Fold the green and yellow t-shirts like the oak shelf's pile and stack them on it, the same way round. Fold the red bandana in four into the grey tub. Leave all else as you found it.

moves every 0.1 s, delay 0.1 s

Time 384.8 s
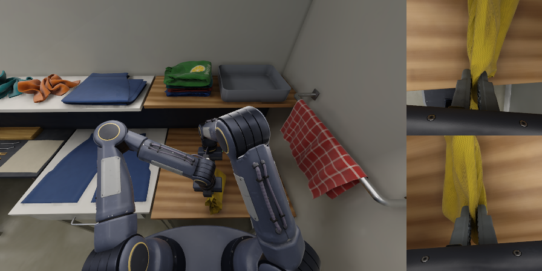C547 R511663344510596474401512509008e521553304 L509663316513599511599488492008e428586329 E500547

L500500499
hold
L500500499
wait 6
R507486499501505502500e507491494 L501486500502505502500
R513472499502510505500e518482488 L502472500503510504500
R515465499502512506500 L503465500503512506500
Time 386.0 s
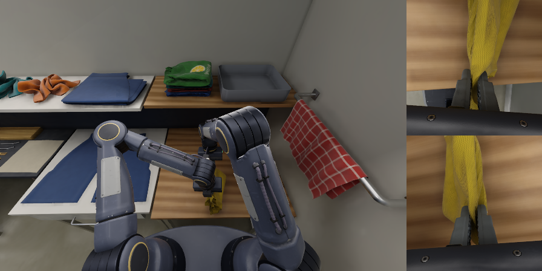C547 R511663344509596474401512509008e521552303 L508663316513599511599488491008e428585329 E500547

R513467499502512506500 L502467501503512506500e507483494
R509469499503512506500 L500469502504512506500e505485495
R505470499503512506500 L499470502504512506500e505486494
R502471499503511506500 L498471502504512506500e504485493
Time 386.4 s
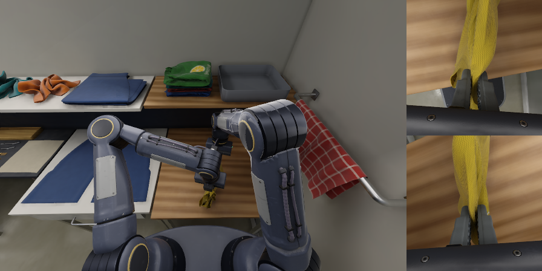C547 R517649344497597476404503526008e531543296 L509649317507599514597496474008e430577326 E500547

R500472499504511506500 L496472503505511506500e502485492
R498473499505511506500 L493473504506511506500e499485492
R498473499505511506500 L491474504506511506500e496487491
R498474498505511506500 L489474504505511506500e494487490
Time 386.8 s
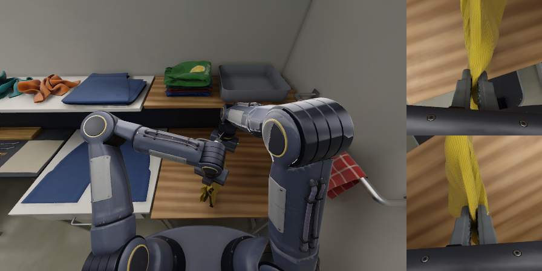C547 R517636344483597484410491543008e539537288 L507636319501598521590508457008e431570323 E500547

R497475498504511507500 L487475505505511506500e492488489
R497475498504511507500 L486475505505512506500e490489489
R497475499505511506500 L486475505506512506500e490490489
R497475499505511506500 L485475505506511506500e489491489
